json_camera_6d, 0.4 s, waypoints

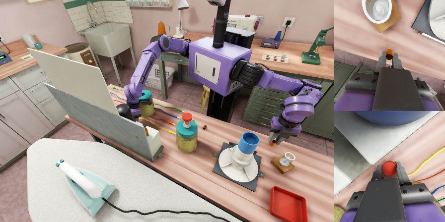R -189 68 867, -11 79 60, -52 -56 64, 40. L 493 134 693, 7 72 69, -93 -19 30, 20. Camera 1508, -8 -72 -69
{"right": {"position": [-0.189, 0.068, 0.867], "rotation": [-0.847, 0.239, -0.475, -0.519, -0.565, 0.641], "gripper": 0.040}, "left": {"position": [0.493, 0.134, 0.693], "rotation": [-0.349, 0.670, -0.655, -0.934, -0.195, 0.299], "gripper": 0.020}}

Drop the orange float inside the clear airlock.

{"right": {"position": [-0.196, 0.007, 0.812], "rotation": [-0.843, 0.242, -0.481, -0.526, -0.561, 0.639], "gripper": 0.030}, "left": {"position": [0.485, 0.101, 0.602], "rotation": [-0.349, 0.670, -0.655, -0.934, -0.195, 0.299], "gripper": 0.018}}
